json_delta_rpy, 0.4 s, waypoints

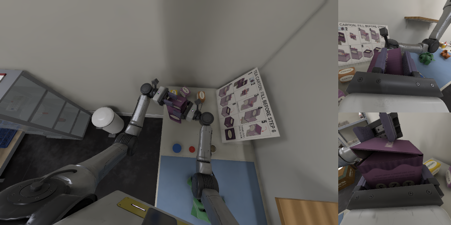R 524 67 169, 18 98 -6, 98 -18 -8, 85. L 516 104 238, -17 -97 19, -98 15 -9, 36. Head 20 66. Camera 216 20 780, 38 14 -92, 34 -94 0

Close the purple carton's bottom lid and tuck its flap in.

{"right": {"position": {"x": -1.1, "y": 0.4, "z": 1.7}, "rotation": {"roll": 0.2, "pitch": -0.4, "yaw": 0.2}, "grip": 0.88}, "left": {"position": {"x": -3.6, "y": 0.1, "z": -3.5}, "rotation": {"roll": 0.5, "pitch": 1.3, "yaw": -0.1}, "grip": 0.38}}
